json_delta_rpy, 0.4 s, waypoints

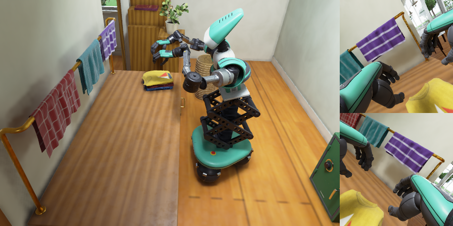R 552 -157 1014, 44 27 -86, 82 28 50, 34, tips 15 22 125, 21 71 125, 4 72 125, -13 72 122, -28 74 109. L 537 -17 1014, 47 -17 -87, -87 9 -49, 34, tips 15 -23 124, 21 -71 125, 4 -71 125, -13 -71 121, -28 -73 109. Base. Camera 531 1576 1737, -4 -81 -59, -100 4 2

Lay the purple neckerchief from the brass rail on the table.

{"right": {"position": {"x": -0.2, "y": -0.1, "z": 0.3}, "grip": 0.36, "thumb": {"thumb_x": 0.2, "thumb_y": 0.0, "thumb_z": 0.1}, "index": {"index_x": 0.0, "index_y": 0.8, "index_z": 0.2}, "ring": {"ring_x": 0.1, "ring_y": -0.7, "ring_z": 0.0}, "little": {"little_x": 0.3, "little_y": -0.4, "little_z": -0.1}}, "left": {"position": {"x": -0.3, "y": -0.2, "z": 0.3}, "thumb": {"thumb_x": -0.1, "thumb_y": 0.5, "thumb_z": -0.5}, "index": {"index_x": 0.0, "index_y": 0.2, "index_z": 0.0}, "middle": {"middle_x": -0.3, "middle_y": -0.2, "middle_z": 0.2}, "little": {"little_x": 0.1, "little_y": -0.1, "little_z": 0.0}}, "base": {"forward": 57.8, "left": 40.5, "turn_left": -4.1}}
